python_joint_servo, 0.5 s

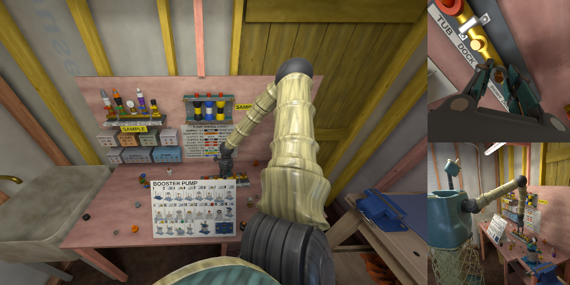R joints 147 56 -21 113 -74 -29 17, 483 -623 72, -1 0 -100, 0 -100 0, 30. Torso joints 757. Base. Head -49 35. Camera 107 -67 822, 53 -62 -58, -76 -65 0
arm.servo_j([2.571, 0.977, -0.371, 1.980, -1.286, -0.505, 0.301])
arm.gripper.move(0.030)
torso.move(0.757)
base.move(0.000, 0.000, 0.000)
head.move(-0.859, 0.618)

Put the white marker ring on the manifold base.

arm.servo_j([2.569, 0.977, -0.371, 1.980, -1.288, -0.502, 0.303])
arm.gripper.move(0.054)
head.move(-0.858, 0.619)
